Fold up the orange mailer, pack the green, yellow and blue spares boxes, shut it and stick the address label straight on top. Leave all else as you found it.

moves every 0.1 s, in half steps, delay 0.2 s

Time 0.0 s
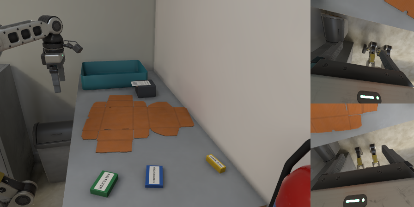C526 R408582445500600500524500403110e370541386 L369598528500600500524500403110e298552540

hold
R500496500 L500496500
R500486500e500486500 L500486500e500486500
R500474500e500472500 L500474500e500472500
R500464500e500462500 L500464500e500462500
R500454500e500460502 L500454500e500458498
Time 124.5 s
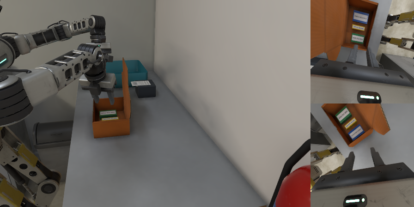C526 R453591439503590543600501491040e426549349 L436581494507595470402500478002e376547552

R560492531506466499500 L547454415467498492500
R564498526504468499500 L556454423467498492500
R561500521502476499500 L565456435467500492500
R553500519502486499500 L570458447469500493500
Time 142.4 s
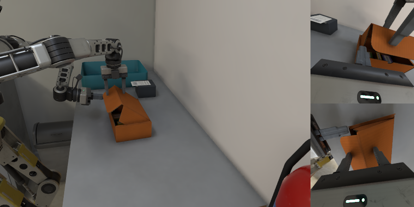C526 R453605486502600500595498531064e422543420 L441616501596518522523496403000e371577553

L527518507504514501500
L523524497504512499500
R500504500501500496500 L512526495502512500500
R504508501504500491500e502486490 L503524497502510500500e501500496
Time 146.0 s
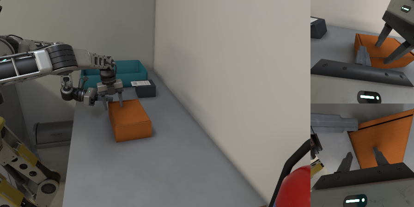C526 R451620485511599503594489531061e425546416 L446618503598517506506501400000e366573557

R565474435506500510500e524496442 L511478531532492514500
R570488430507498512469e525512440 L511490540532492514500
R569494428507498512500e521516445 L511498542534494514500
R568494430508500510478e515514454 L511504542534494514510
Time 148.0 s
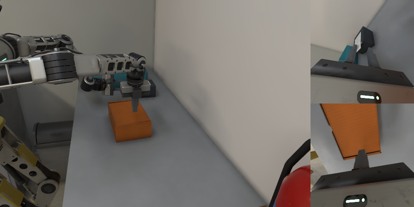C526 R477612457496599513595500531000e432548396 L456617546577522561497595470030e373564554

L501510539532494514500e500518498
L498512541528494511500e499522498
L499514549517496506500e486518505
L497516555505498503500
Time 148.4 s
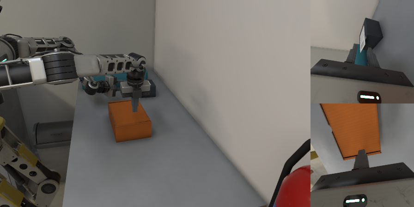C526 R477612457496599513595500531000e432548396 L457620555572513568488599494030e374568553

L497510536
L497502512500500500500
hold
hold
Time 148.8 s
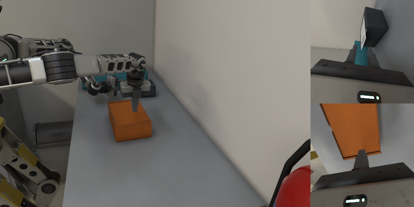C526 R477612457496599513595500531000e432548396 L456622563571512569486599496030e371569555

L509502506
L519504515
L524506520
L525506523
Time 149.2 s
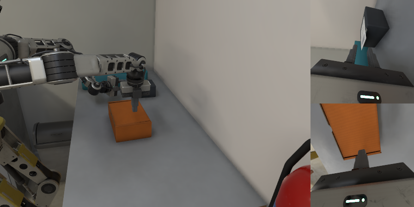C526 R477612457496599513595500531000e432548396 L458622564571512569486599496030e371569554

L525504525
L522504522
L517502516
L514502512
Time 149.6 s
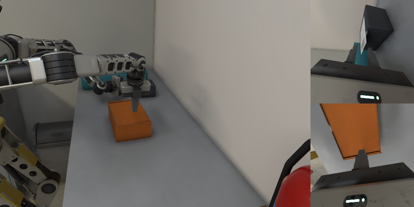C526 R477612457496599513595500531000e432548396 L463623569571512569486599496030e373570553

hold
L501500502
hold
L500500500500500500497
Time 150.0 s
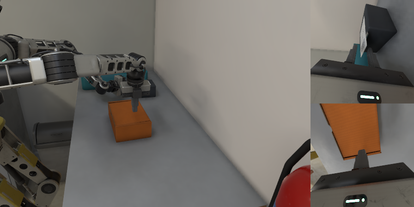C526 R477612457496599513595500531000e432548396 L465623571571512569486599496030e374571553

L500500500
L500500500500500500497
hold
L500500500500500500497
hold
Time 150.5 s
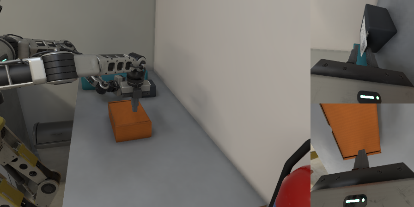C526 R477612457496599513595500531000e432548396 L465623571571512569486599496024e374571553

L500500500500500500497
hold
L500500500500500500497
hold
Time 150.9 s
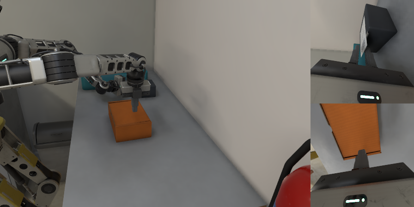C526 R477612457496599513595500531000e432548396 L465623571571512569486599496018e374571553

L500500500500500500497
hold
L500500500500500500497
hold
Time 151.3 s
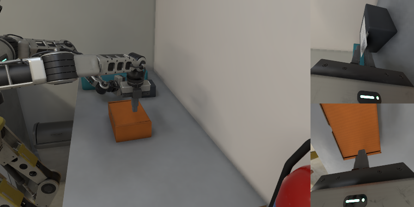C526 R477612457496599513595500531000e432548396 L465623571571512569486599496012e374571553

L500500500500500500497
hold
L500500500500500500497
hold
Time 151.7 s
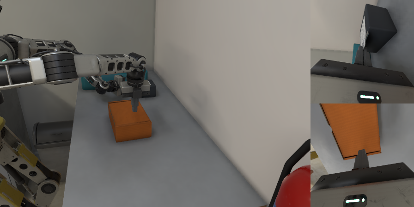C526 R477612457496599513595500531000e432548396 L465623571571512569486599496001e374571553

hold
hold
L497484497
L493462494500502502500
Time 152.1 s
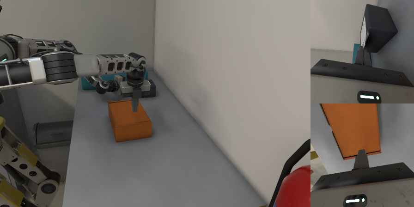C526 R477612457496599513595500531000e432548396 L465623571571512569487599496000e374571553

L490444489501512502500e472462522
L493440488505524505500
L493444476504532507500
L493450459504536509500
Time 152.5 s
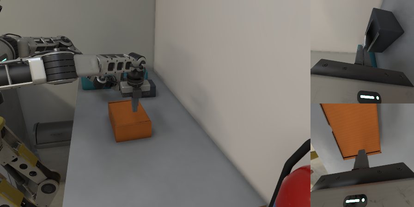C526 R477612457496599513595500531000e432548396 L464613569577513563484599499000e368563557

L497464444506536510500e446488520
L500482432506536510500e464498512
L501494428504536509500e478494507
L503498429504536507500
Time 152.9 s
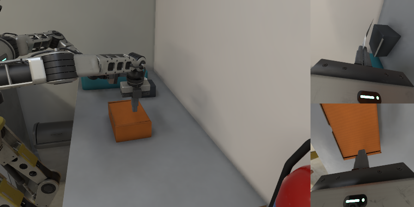C526 R477612457496599513595500531000e432548396 L463605557590517540478597508000e357560562

L503500429504536507500
L503500429504536509500
L503498429506536510500
L501500426506536510500
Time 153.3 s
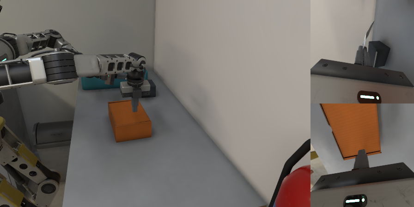C526 R477612457496599513595500531000e432548396 L463605541596522515475595518000e354558562

L501500428504536509500e507488496
L501500428504536509500e514486495
L503500429504536507500e518486494
L503500427504536509500e522488493
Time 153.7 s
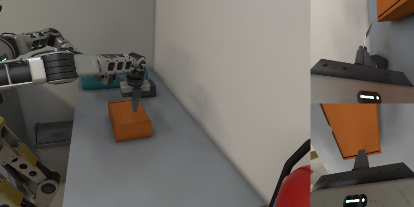C526 R477612457496599513595500531000e432548396 L463605525595529490475592529000e355556562

L503500429504536509500e525488492
L501498428504536509500e527488490
L501502428506536510500
L501500426506536510500
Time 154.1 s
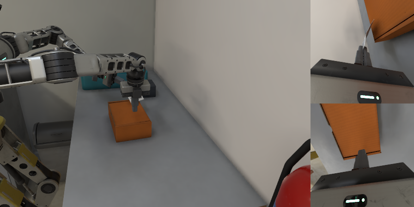C526 R477612457496599513595500531000e432548396 L464605509587536466478590538000e360553560

L503504429504534509500
L502516431504532507500
L501544445503520505500
L501566463
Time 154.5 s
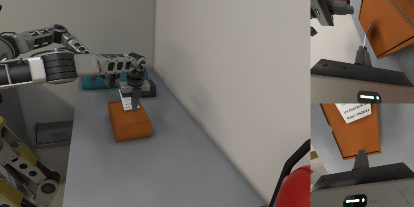C526 R477612457496599513595500531000e432548396 L464606493573543446483587547000e369552557

L500564482
L499550496
L500528500
hold
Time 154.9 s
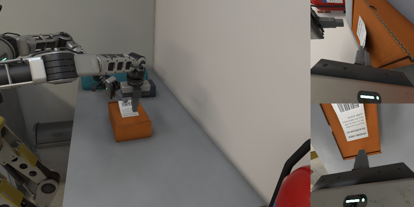C526 R477612457496599513595500531000e432548396 L465619488571544445484586548000e372563555

L500504500500500500500
R502502500
hold
R500502502
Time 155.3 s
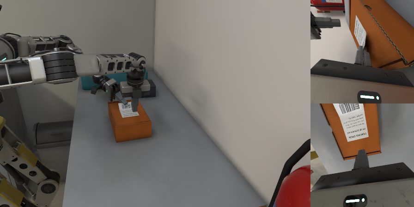C526 R477612457496599513595500531000e432548396 L465620488571543444485587547000e372565555

R492506515
R482514531
R478522542
R475528545
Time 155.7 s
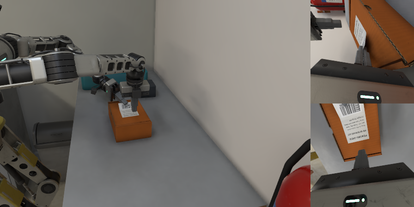C526 R475613461496599513595500531000e432549398 L465620488571543444485587548000e372565555

R481536535
R489542520 L500504500500500502510
R496540509 L500500500500500502509
R500530502 L500498502501500502505
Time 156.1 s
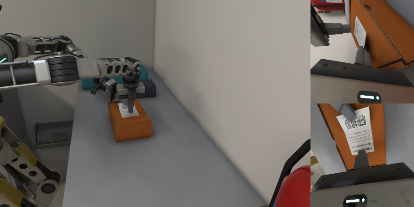C526 R471621468496599513595500531000e431554404 L465619488571542444485587547010e371565555

R500518500 L500492500
L499494504
L495494519
L490494535
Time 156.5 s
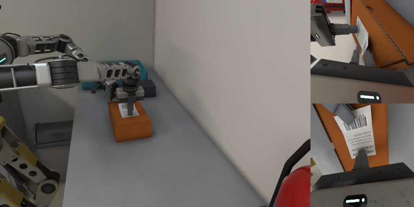C526 R471623468496599514595499531000e431555405 L464618488571543445485586548015e372563555

L486488550
R500514500 L483482564
R500498502 L482468568
R498482508 L480456565
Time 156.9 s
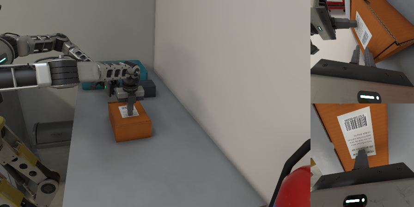C526 R471623468496599513595500531000e431555405 L461615499571543445485586548015e363562559

R492476527 L483454555
R486484542e484490541 L485462544
R486504540e484504541 L492480525
R493518529e486514534 L498496510
